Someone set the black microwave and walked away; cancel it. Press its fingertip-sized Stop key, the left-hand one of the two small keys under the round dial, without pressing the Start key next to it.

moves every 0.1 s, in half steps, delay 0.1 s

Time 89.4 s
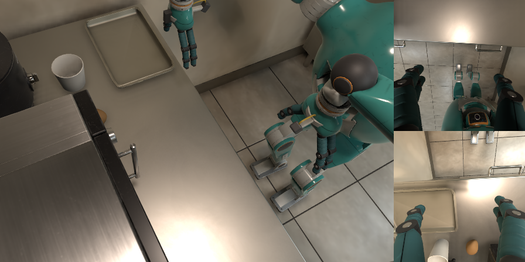C561 R507680416500600500548500412126t500425646i512574647m488574647e540634482 L577662334500600501452499588126t500575645i512426647m488426647e632615284

hold
R500500487497498503500
R501502464494496508500
R501504439489492514500
R500506415484490520500
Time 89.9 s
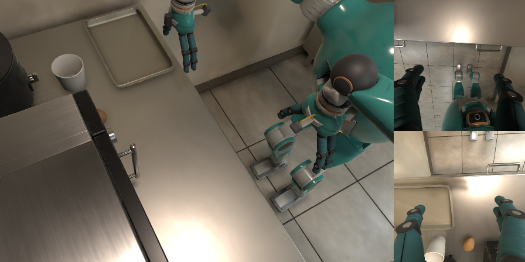C561 R507680409495600495551499414126t500425646i512574647m488574647e539635480 L577662334500600501452499588126t500575645i512426647m488426647e632615284

R500508402480488522500
R499510399478488524500
R498512401478488524500
R496514399478486524500e486506457
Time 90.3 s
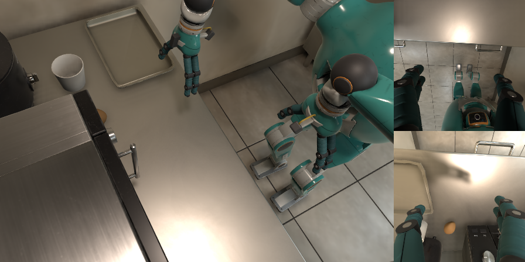C561 R506683387479596480558495419126t500425646i512574647m488574647e535637471 L577662334500600501452499588126t500575645i512426647m488426647e632615284

R495516398480486525500
R494516400480488525500
R491520403478488524500
R488522403478486524500
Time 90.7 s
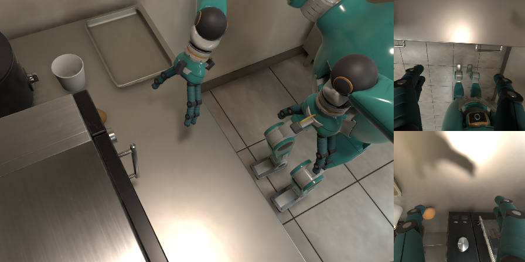C561 R504686365466586463567495426126t500425646i512574647m488574647e532640461 L577661334500600501452499588126t500575645i512426647m488426647e632616284

R486526403478486524500
R483528404480488525500
R477534407480488525500e492538450
R472538411478486524500e495540449
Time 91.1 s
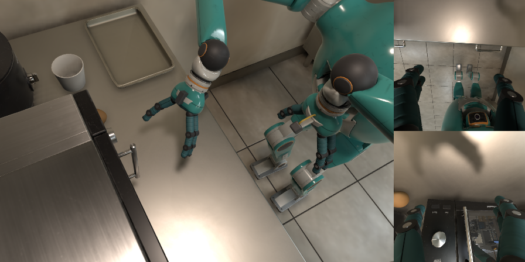C561 R501692343456573447575497433126t500425646i512574647m488574647e529647449 L577662334500600501452499588126t500575645i512426647m488426647e632616284

R469538424480488522500
R468534441484492520500
R473532460489494514500
R478522477492496509500
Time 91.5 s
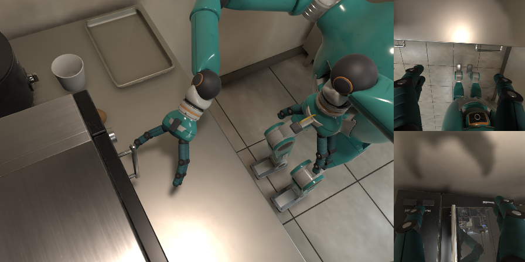C561 R495699329452560436579499439126t500425646i512574647m488574647e529656441 L577662334500600501452499588126t500575645i512426647m488426647e632615284

R485514490495498506500
hold
hold
hold
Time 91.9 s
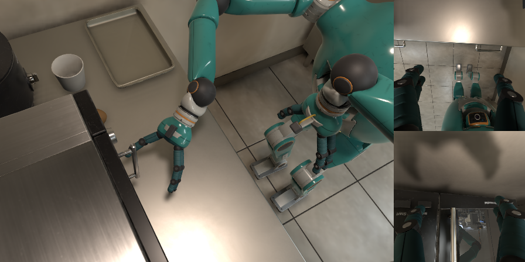C561 R493701328451557434580500440126t500425646i512574647m488574647e529659440 L577661334500600501452499588126t500575645i512426647m488426647e632615284

R498502499
R497504495
R496508492
R497508495
R495508496
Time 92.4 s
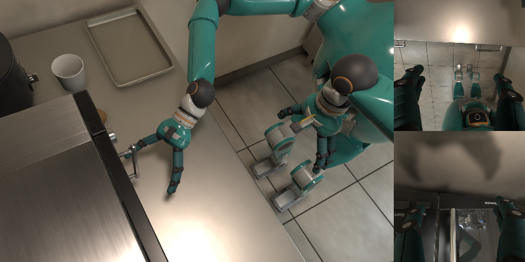C561 R492702327451557434580500440126t500425646i512574647m488574647e529659439 L577662334500600501452499588126t500575645i512426647m488426647e632615284

R494508495
R493508492
R495506493
R495506493
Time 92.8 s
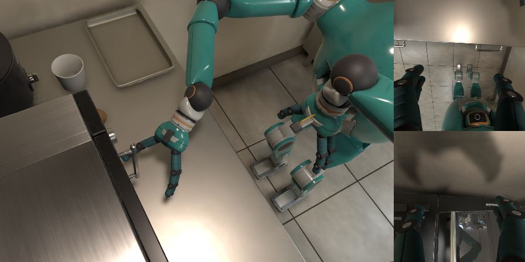C561 R491703325451557434580500440126t500425646i512574647m488574647e530661437 L577662334500600501452499588126t500575645i512426647m488426647e632615284

R492506494
R492504494
R491502495
R491500495
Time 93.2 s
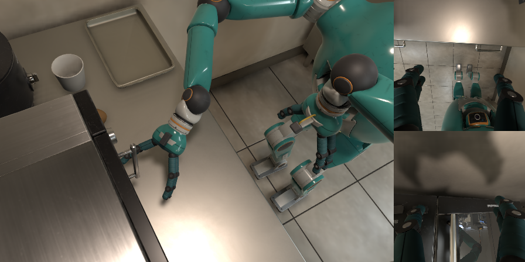C561 R489704324451557434580500440126t500425646i512574647m488574647e530661436 L577662334500600501452499588126t500575645i512426647m488426647e632615284

R489500494e502492491
R489500494
R489498494
R489500494
